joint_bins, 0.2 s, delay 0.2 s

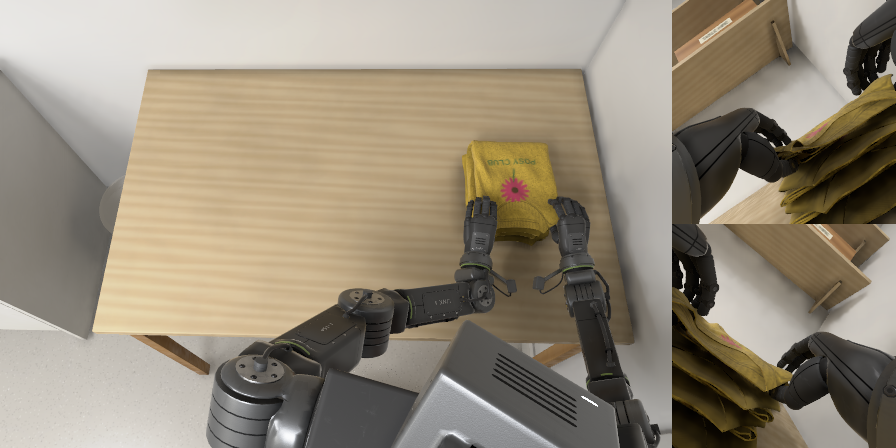R joints 21 20 -28 53 7 28 24, 644 -195 884, 77 32 -55, 54 13 83, 24, tips 13 24 104, 18 61 106, 3 60 105, -11 60 103, -24 63 93. L joints 38 -10 -86 35 -64 -67 131, 606 -63 882, 83 1 -56, -55 -11 -83, 23, tips 12 -27 104, 18 -60 106, 4 -65 105, -10 -64 102, -24 -64 92. Torso joints 842. Base. Camera 48 77 1952, 38 15 -91, 28 -96 -4

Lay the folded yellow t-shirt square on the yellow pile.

127 129 128 131 128 127 128 152 127 125 128 128 128 128 128 128 128 128 128 128 128 128 128 128 130 129 132 129 127 126 155 127 131 128 128 128 128 128 128 128 128 128 128 128 128 128 128 128 128 128
